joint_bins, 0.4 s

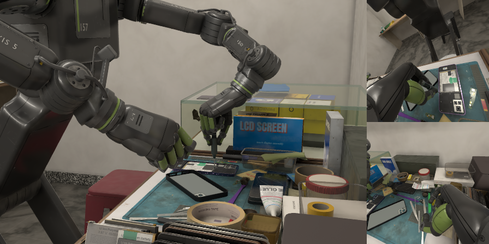R joints 105 86 -145 124 31 -6 92, 370 -242 136, 0 65 -76, 100 0 0, 16, tips 17 25 107, 17 69 108, 6 44 74, -10 40 66, -21 39 59. L joints 75 19 -98 76 -63 85 79, 385 54 93, -6 7 -100, 91 42 -3, 2, tips 17 -34 124, 16 -56 126, 6 -45 62, -10 -44 55, -20 -38 54. Torso joints 450. Base. Camera 609 -901 349, -29 93 -21, 95 30 -1

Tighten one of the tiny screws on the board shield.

133 128 124 128 132 128 124 43 128 128 128 128 128 128 128 128 128 128 128 128 128 128 128 124 138 135 137 127 115 151 0 128 128 128 128 128 128 128 128 128 128 128 128 128 128 128 127 128 128 128
